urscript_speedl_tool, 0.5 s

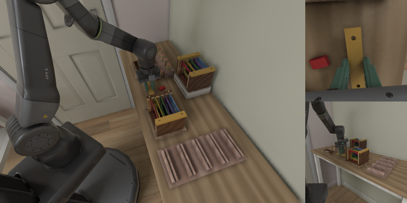R -47 537 526, 0 100 0, -94 0 -34, 23. Camera 576, -5 78 63, 100 6 0

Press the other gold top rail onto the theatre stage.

speedl(in_tool([0.041, -0.003, -0.173, 0.01, 0.00, 0.24]), a=5)
rq_move(255)
